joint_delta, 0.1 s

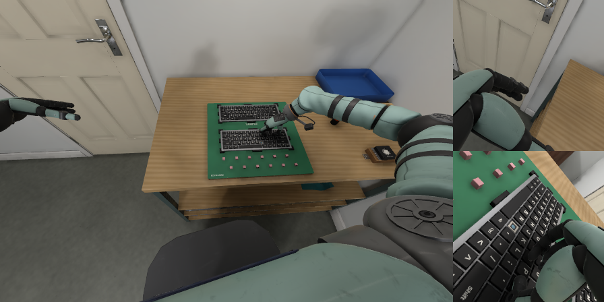R joints 49 73 -59 86 136 -62 -55, 480 -319 835, 0 0 -100, 23 97 0, 14, tips 14 20 90, 14 57 91, 5 36 58. L joints 34 94 -15 131 91 -60 134, 465 240 1102, 27 -78 -57, -79 -52 33, 81, tips 13 10 103, 18 -89 104, 3 -89 105. Torso joints 248. Camera 127 -20 1359, 51 -16 -84, -26 -97 3

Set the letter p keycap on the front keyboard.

R500500500500500500500504t500497500i499507500m500500503
